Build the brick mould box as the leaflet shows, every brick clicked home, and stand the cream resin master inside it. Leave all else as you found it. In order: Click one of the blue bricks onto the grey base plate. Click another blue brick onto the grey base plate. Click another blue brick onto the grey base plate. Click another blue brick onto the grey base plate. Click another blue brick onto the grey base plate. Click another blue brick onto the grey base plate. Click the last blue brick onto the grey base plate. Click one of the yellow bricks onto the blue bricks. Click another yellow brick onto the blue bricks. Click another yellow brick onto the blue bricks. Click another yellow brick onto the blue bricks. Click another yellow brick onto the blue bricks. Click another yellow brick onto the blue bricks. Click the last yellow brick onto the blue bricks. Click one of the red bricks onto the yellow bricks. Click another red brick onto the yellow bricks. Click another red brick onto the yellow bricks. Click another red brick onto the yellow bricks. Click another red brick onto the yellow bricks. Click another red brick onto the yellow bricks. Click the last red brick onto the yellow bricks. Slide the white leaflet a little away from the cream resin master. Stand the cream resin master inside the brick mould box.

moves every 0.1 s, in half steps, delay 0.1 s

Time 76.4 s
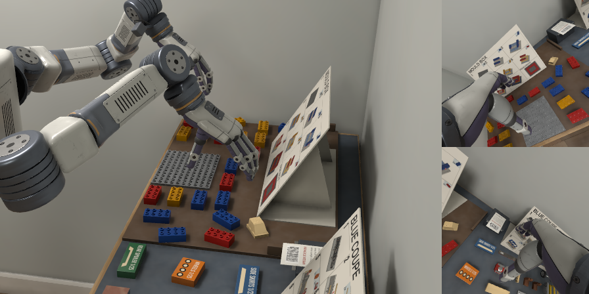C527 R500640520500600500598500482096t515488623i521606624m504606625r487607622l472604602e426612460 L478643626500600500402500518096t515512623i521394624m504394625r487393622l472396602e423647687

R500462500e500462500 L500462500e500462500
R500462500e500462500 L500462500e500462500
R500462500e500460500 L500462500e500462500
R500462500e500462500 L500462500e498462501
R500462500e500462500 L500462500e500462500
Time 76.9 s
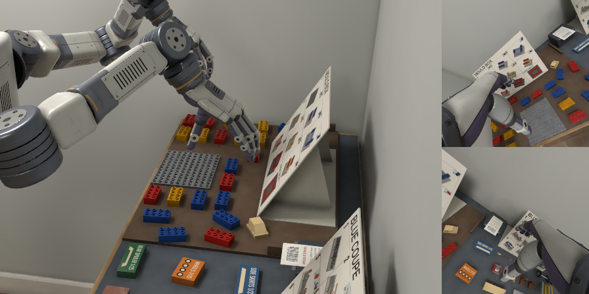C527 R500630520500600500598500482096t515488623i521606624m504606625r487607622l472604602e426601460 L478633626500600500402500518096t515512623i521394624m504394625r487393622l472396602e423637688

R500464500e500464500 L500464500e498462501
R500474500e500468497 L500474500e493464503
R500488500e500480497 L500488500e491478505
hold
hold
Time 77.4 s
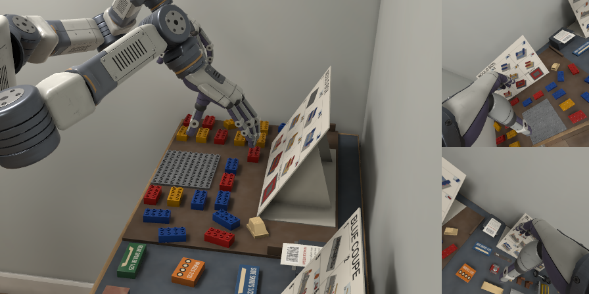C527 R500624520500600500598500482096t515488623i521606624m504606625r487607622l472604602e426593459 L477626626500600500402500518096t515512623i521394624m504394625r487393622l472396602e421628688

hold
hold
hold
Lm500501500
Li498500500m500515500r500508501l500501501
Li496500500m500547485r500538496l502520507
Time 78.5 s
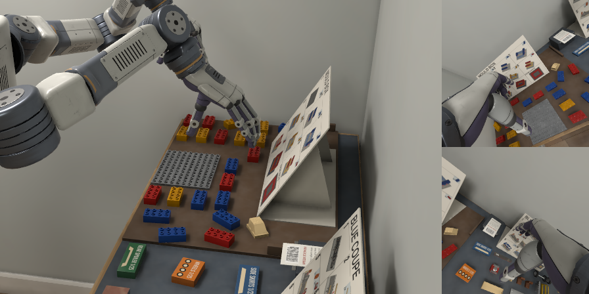C527 R500624520500600500598500482096t515488623i521606624m504606625r487607622l472604602e426593459 L478626626500600500402500518072t515512623i516395624m506456578r489460572l479463571e421628688

Lr501500498
L502512496t500489501i500517501r500499496l501500498
L504532486
L508556475t500487501i500515501
L511574468500498500500t500488500i500513500
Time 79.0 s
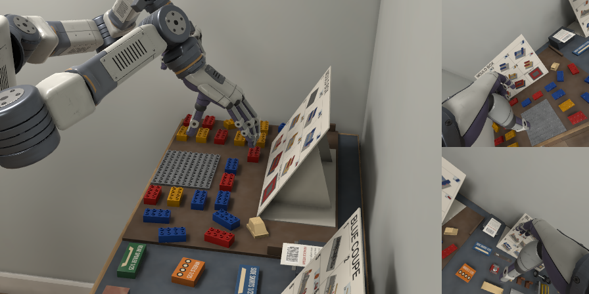C527 R500624520500600500598500482096t515488623i521606624m504606625r487607622l472604602e426593459 L478630624500600500402500518054t515502624i515410625m507456574r490460567l479461560e421629688

L515588465t500487500i500512500
L516594462t500487500
L514596460t500489500
L513598462500498500500t500492499i500509499m500500499r500500499l500500499
L514598463t500499500i500501500m500501500l500500499
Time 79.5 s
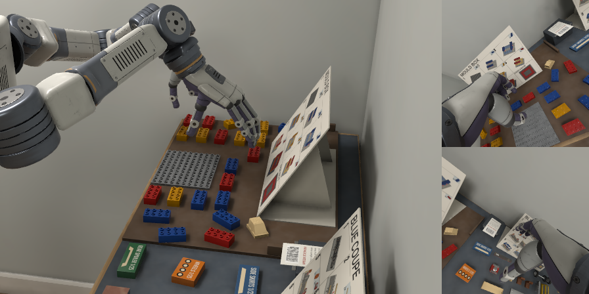C527 R500624520500600500598500482096t515488623i521606624m504606625r487607622l472604602e426593459 L482653615500600500402500517030t515485624i515423625m507456574r490460566l479461560e420638686

L516600462t500497500i500504500
L516604462t500500501i500496501m500500501l500500501
L516604462499498498500t500499500
L514602463
L512596464
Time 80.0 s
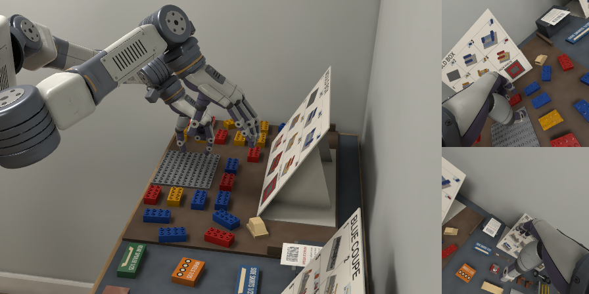C527 R500624520500600500598500482096t515488623i521606624m504606625r487607622l472604602e426593459 L486679606500600500401500516027t515483625i515424626m507456574r490460566l478461560e420652679

L511584468
L508568475500498500500
L506552485
L503538495
L500524500
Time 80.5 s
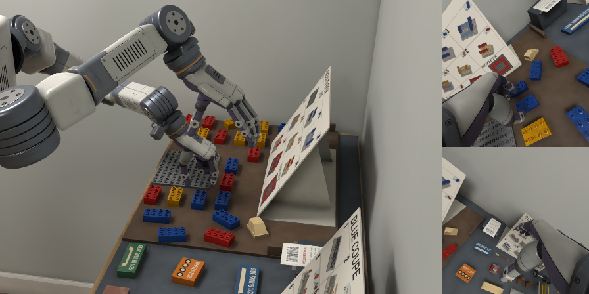C527 R500624520500600500598500482096t515488623i521606624m504606625r487607622l472604602e426593459 L488697599499600500401500515027t515483624i515424626m507456574r490460566l478461560e419662673

hold
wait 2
Lr500500501
L500502500
L500514500
L502526499502502499500
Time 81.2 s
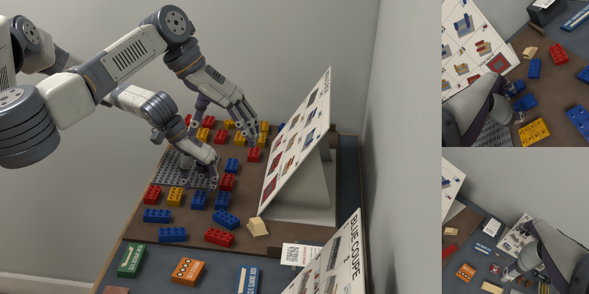C527 R500624520500600500598500482096t515488623i521606624m504606625r487607622l472604602e426593459 L488700600500600500401500515027t515483624i515424626m507456574r490460566l478461560e418663672

L502532499
L500532500t500495500i500506500
L500524500
L500512500
Lt500496500i500506500
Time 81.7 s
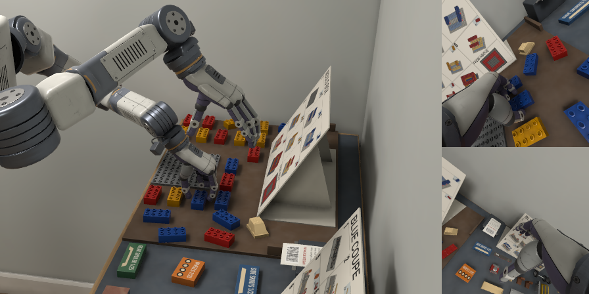C527 R500624520500600500598500482096t515488623i521606624m504606625r487607622l472604602e426593459 L489706599500600500401500516022t515479624i515428626m507456574r490460566l478461560e416665672

Lt500497500
Lt500497500
Lt499500500
Lt500489498i501513497m500500498r500500498l500500498
Lt502479494i503522492m500500497r500500497l501500497
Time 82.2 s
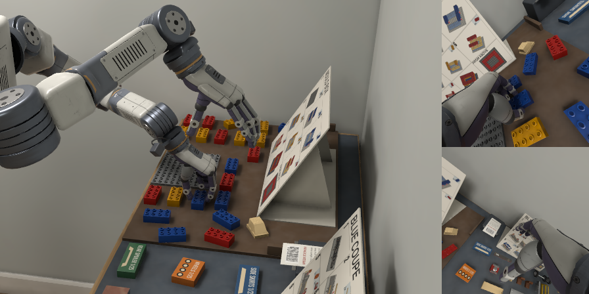C527 R500624520500600500598500482096t515488623i521606624m504606625r487607622l472604602e426593459 L489707599500600500401500516017t515477624i515432626m507456574r490460566l478461560e416665672

Lt502477493i503523492m500500497
L500496500t502480495i503519494m500500497r500500497l501499497
L500468500t502483496i503516495m500500497r500500497
L498440504t502484496i503515495m500500497l501500498e514476512
L489440524t501487497i501513497m500500497r500500497l500500498e502464532
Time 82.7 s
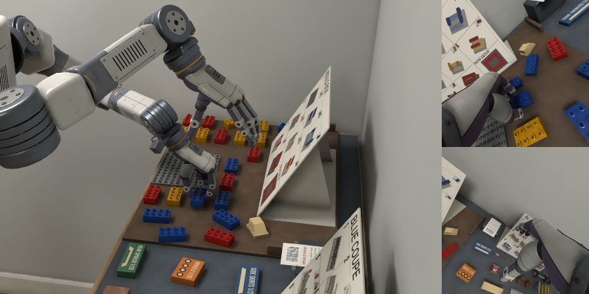C527 R500624520500600500598500482096t515488623i521606624m504606625r487607622l472604602e426593459 L489703599500600500401500516015t515476624i516435625m507456570r490460562l479460556e417665672

L475460548t501488497i500511497m500500497l500500498e479456550
L462476574t501489498i500510498m500500497r500499497l500500498e453440573
L454482593t501491498i501509498m500500497r500499497l500499498
L450490601t501493499i501507498m500500497r500499498
L449494600t501495499i501506498m500499499r500498499
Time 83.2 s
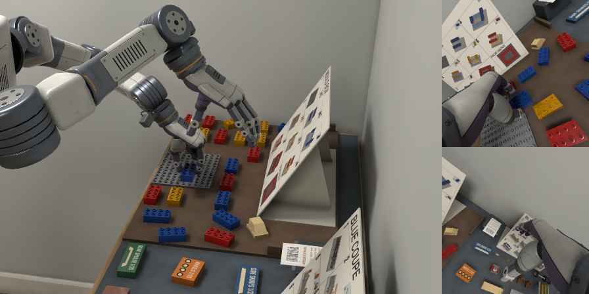C527 R500624520500600500598500482096t515488623i521606624m504606625r487607622l472604602e426593459 L480694616501600500401501516016t515476624i515434626m507456565r490459558l479460553e410651686

L449502600t501496500i501505499m500500501r500499501l500500501
L451506596m500500503r500500502l500500502
L460508578500502500500t500491498i501508498
L469510558i501509498m499500500r499499500l501500500
L484516531t500493498i501507498
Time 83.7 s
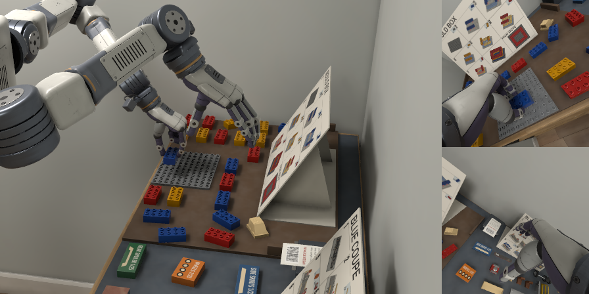C527 R500624520500600500598500482096t515488623i521606624m504606625r487607622l472604602e426593459 L468695638501600500401501516016t515476625i515434626m507456567r490459559l478459554e398610699

L494522512t500495499i501506499r500499499
L500516503t501493499i501507499
L501508502t501489498i501510498
Lt501488498i501511497m500499499r500500499l500499499
Lt500491498i501509497m501499498r499499498l500499498
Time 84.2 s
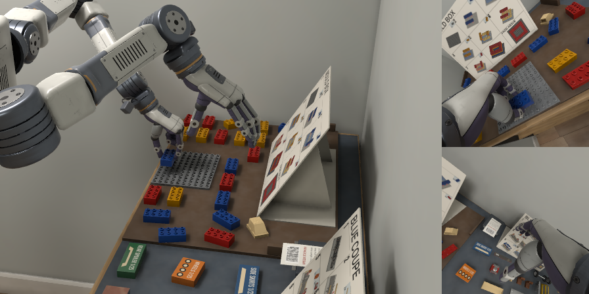C527 R500624520500600500598500482096t515488623i521606624m504606625r487607622l472604602e426593459 L467699641501600500401501517016t515476624i515434626m506456565r490458558l479459553e398606699

Lt500494499i501507498m500500499l500500499
L500502497t500496499i501505499m500500501r500500501l500501501
L502510496500502500500t500494499i501506499m500501503r500501502
L501516494t500491498i501508498m500500502
L500522497t500490498i501510498m500500499r500500499l500499499
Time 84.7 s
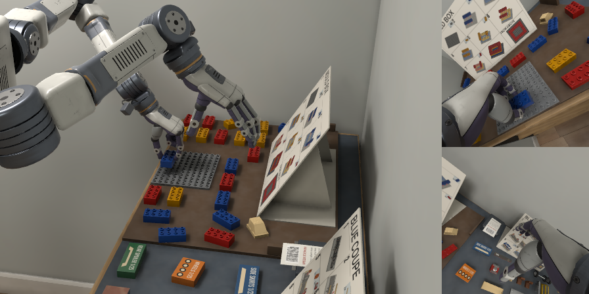C527 R500624520500600500598500482096t515488623i521606624m504606625r487607622l472604602e426593459 L467700640501600500401500517016t515476624i515434626m506456566r490458558l478459553e398607699

L499522498t501490498
L500520500r500499498
L502514506t501492499i501508498
L503506513t501494499i501507498
L499502508t501495499i501505499m500500501r500501501l501501501
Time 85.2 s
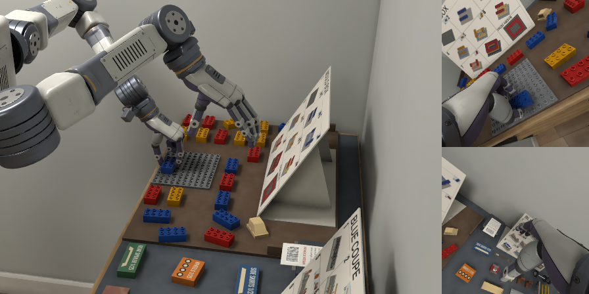C527 R500624520500600500598500482096t515488623i521606624m504606625r487607622l472604602e426593459 L467704640501600500402501517016t515476624i515434626m506456564r490457557l478458552e398612699

L495502494t500495499i501504499m500500503r500501503l501501502
L493502488
L498504494t501494499i501507499
L503508503t502486497i502515496l500500501
L503510503t503474492i504526490
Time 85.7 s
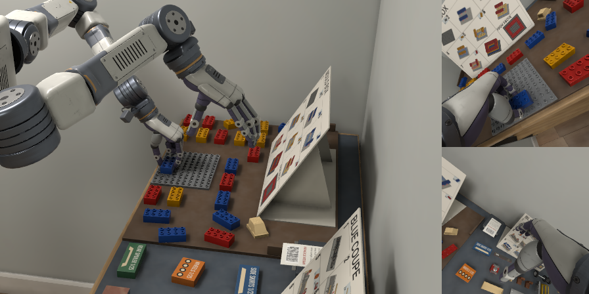C527 R500624520500600500598500482096t515488623i521606624m504606625r487607622l472604602e426593459 L466705640501600500402501517016t515476624i515434626m506456567r490458560l478459554e398613700

L501518502t504463485i506535483m500500499r500500499l500500499
L501530502t504463485i507534484m500500497r500499497l500499498
L500534503t504462485
Lt504463486i506534484l500499498
L500528503500500503500m500499498r500499498
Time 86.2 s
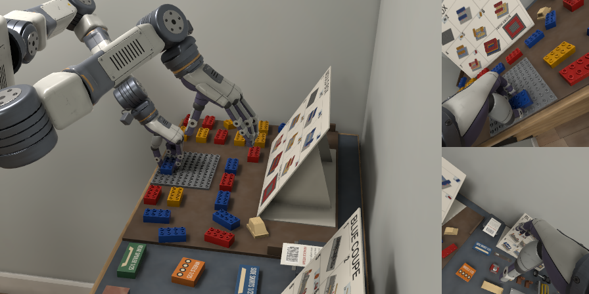C527 R499623520500600500598500482096t515488623i521606624m504606625r487607622l472604602e426593459 L467706640502600500402501518014t515475624i515436625m507456564r490457557l478459552e397615700

hold
hold
L500520503t503472491i504526490
L500512503t501490498i501509498
L501504502t500501500i500499500m500500501
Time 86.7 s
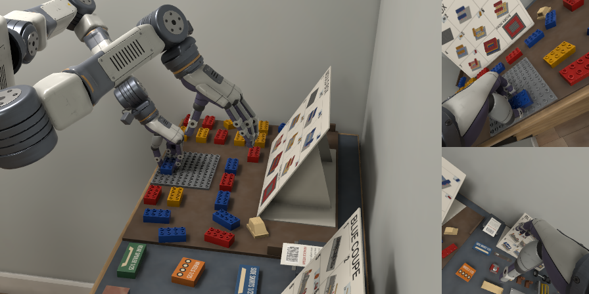C527 R499624520500600500598500482096t515488623i521606624m504606625r487607622l472604602e426593459 L467706640501600500402501517015t515476624i515436625m507455563r490457556l478458551e397615699

L500496503t500503500i501497500
L500476503t500505500i500495500
L494458502t500508500i500490500m500501505r500500503l501502503
L473460504t500505500i499490500m500500506r500502506l500501503
L451482509t500502500i500494500m500500506r500504505l501502506
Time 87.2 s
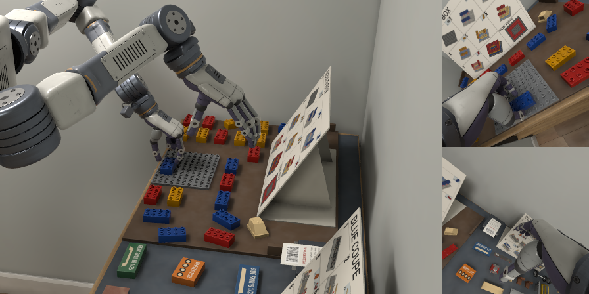C527 R500624520500600500598500482096t515488623i521606624m504606625r487607622l472604602e426593459 L466701641500600500402500517026t515483624i515427625m507456566r490457557l478459553e398609699

L459502507498500501500m500500505r500502505
L483516504m500501505r500499503l500500503
L498522501r500499503l500500502
L501526502r500500502l500500502
L500528500r500501502
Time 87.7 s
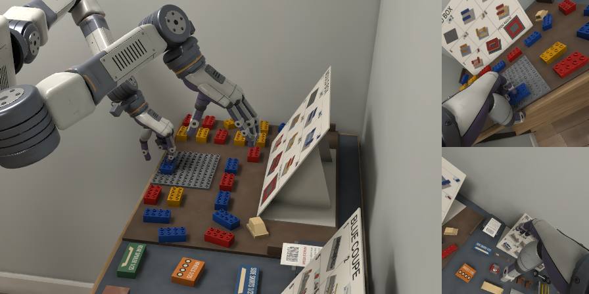C527 R500624520500600500598500482096t515488623i521606624m504606625r487607622l472604602e426593459 L460702642500600499402500517027t515483624i515425625m506456574r490459564l478460558e397602699

L497536500i500497501
L496536501
Li500495502r500500501
Li501494502
Li501492502
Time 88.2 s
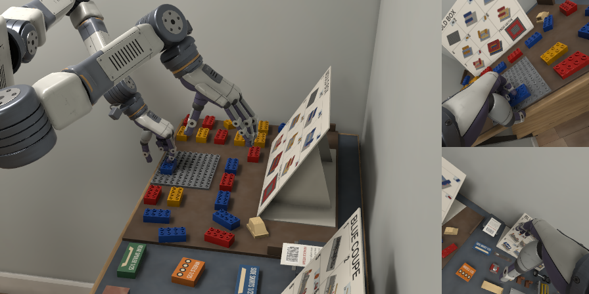C527 R499623520500600500598500482096t515488623i521606624m504606625r487607622l472604602e426593459 L460703641504600499402504517026t515483624i514428624m507456574r490460566l478461559e397604699

Li501491503
L494522502i501490503
L494504502i502489503
L497490503i502489502
L500482500
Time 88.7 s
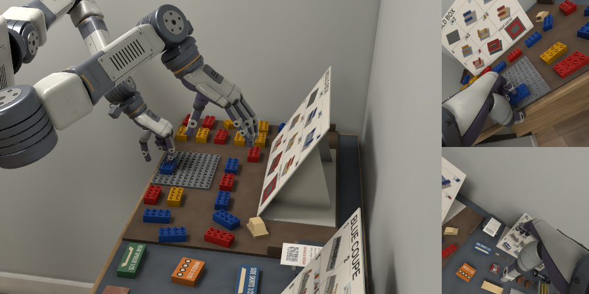C527 R500624520500600500598500482096t515488623i521606624m504606625r487607622l472604602e426593459 L459702642502600499401502517028t515483624i515424626m507456574r490460566l478461559e397603699

L510476490
L523476474i500500499
L542480456i499505499
L560482444i499506499
L568486435i499505499
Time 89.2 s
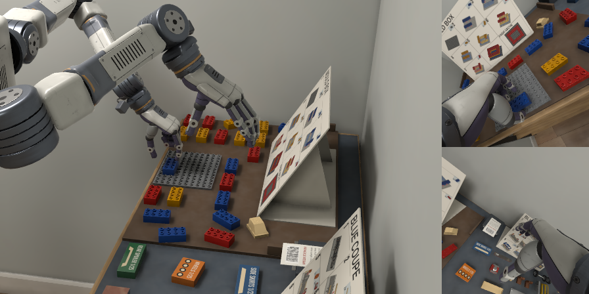C527 R500623520500600500598500482096t515488623i521606624m504606625r487607622l472604602e426593459 L466697636500600500402500517030t515483624i516420626m507456574r490460566l478461559e398606699

L570486431e522682464
L571490425502500499500i500501500e546662443
L572492424
L572498424
L574502426500500500500
